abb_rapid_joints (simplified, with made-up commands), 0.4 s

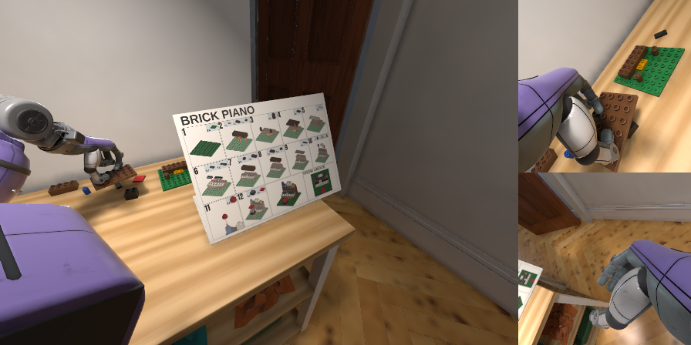R joints 108 74 -37 91 -70 90 -118, 508 -315 271, -14 81 -56, 86 -19 -48, 37, tips 15 21 124, 24 73 125, 6 72 125, -10 40 66. L joints -4 55 74 109 61 -87 13, 321 613 94, -1 0 -100, -83 -56 1, 16, tips 17 -25 107, 17 -67 108, 6 -45 63, -11 -43 56. Torso joints 261. Base. Head 35 35. Camera 201 50 400, 67 47 -57, 57 -82 0
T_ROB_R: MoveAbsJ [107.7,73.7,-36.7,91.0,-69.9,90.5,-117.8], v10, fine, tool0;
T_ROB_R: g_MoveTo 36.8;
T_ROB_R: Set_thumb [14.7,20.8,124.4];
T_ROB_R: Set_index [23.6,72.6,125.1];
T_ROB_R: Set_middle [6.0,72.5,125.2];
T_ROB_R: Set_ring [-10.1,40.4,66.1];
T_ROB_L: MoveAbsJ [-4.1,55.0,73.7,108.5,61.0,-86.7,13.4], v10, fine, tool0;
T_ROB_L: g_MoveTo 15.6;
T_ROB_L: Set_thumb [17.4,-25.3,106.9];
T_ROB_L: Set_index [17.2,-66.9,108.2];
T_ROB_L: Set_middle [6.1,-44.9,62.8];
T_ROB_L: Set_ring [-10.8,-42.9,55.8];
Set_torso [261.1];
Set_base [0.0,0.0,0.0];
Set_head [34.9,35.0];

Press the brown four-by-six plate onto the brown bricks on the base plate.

T_ROB_R: g_MoveTo 36.9;
T_ROB_R: Set_thumb [14.5,20.3,124.2];
T_ROB_R: Set_index [24.1,71.9,125.6];
T_ROB_R: Set_middle [6.5,72.5,125.0];
T_ROB_R: Set_ring [-10.1,40.4,66.2];
T_ROB_L: MoveAbsJ [1.3,70.6,56.8,95.0,66.3,-74.5,13.2], v300, fine, tool0;
T_ROB_L: g_MoveTo 0.1;
T_ROB_L: Set_thumb [17.7,-30.3,105.1];
T_ROB_L: Set_index [18.2,-60.3,105.7];
T_ROB_L: Set_middle [6.1,-44.4,63.3];
T_ROB_L: Set_ring [-10.3,-42.5,56.1];
Set_base [0.0,-0.1,0.0];
Set_head [34.7,35.0];
